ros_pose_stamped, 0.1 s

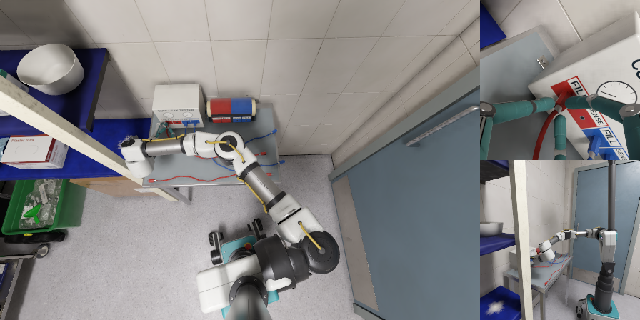R 734 186 67, 80 -30 -52, -6 -90 43, 15, tips 0 -14 199, 12 7 199, -12 7 199. Base. Camera 149 -17 944, 34 -10 -93, -28 -96 0
pose: {position: {x: 0.7338, y: 0.1857, z: 0.0667}, orientation: {x: 0.868, y: 0.073, z: 0.445, w: 0.207}}
gripper: {position: 0.0154}
thumb: {thumb_x: 0.0000, thumb_y: -0.0141, thumb_z: 0.1993}
index: {index_x: 0.0120, index_y: 0.0071, index_z: 0.1994}
middle: {middle_x: -0.0122, middle_y: 0.0074, middle_z: 0.1992}
base: {forward: 0.0000, left: 0.0000, turn_left: 0.000}

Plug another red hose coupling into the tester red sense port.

pose: {position: {x: 0.7330, y: 0.1859, z: 0.0686}, orientation: {x: 0.868, y: 0.073, z: 0.445, w: 0.208}}
gripper: {position: 0.0180}
thumb: {thumb_x: 0.0000, thumb_y: -0.0156, thumb_z: 0.1995}
index: {index_x: 0.0128, index_y: 0.0080, index_z: 0.1998}
middle: {middle_x: -0.0131, middle_y: 0.0078, middle_z: 0.1996}
